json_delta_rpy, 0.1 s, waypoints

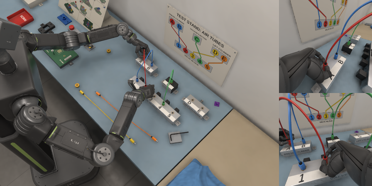R 604 -78 53, 9 68 -73, 99 -16 -3, 2, tips 15 29 91, 16 49 91, 6 38 53, -9 36 47, -18 35 43. L 669 101 55, -15 -66 -74, -98 16 6, 1, tips 17 -31 90, 15 -51 92, 5 -38 53, -8 -36 47, -18 -35 43. Base. Camera 305 -760 1235, 19 48 -86, 93 -38 -1

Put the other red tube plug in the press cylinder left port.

{"right": {"position": {"x": -0.9, "y": 0.2, "z": -1.8}, "rotation": {"roll": 0.1, "pitch": 0.2, "yaw": 0.0}, "grip": 0.00, "thumb": {"thumb_x": 1.0, "thumb_y": 17.0, "thumb_z": -10.0}, "index": {"index_x": 3.0, "index_y": -15.0, "index_z": -9.0}, "middle": {"middle_x": 0.0, "middle_y": 0.0, "middle_z": 0.8}, "ring": {"ring_x": 0.6, "ring_y": 0.1, "ring_z": 1.5}, "little": {"little_x": 0.0, "little_y": 0.9, "little_z": 0.2}}, "left": {"position": {"x": -0.7, "y": 0.3, "z": -1.8}, "rotation": {"roll": 0.0, "pitch": 0.5, "yaw": 0.1}, "grip": 0.00, "thumb": {"thumb_x": 0.0, "thumb_y": -14.0, "thumb_z": -8.0}, "index": {"index_x": 3.0, "index_y": 17.0, "index_z": -12.0}, "middle": {"middle_x": 0.0, "middle_y": 0.0, "middle_z": -0.1}, "ring": {"ring_x": -0.2, "ring_y": 0.4, "ring_z": 0.0}, "little": {"little_x": 0.6, "little_y": 0.9, "little_z": 0.9}}, "base": {"forward": -0.2, "left": -0.1, "turn_left": 0.0}}
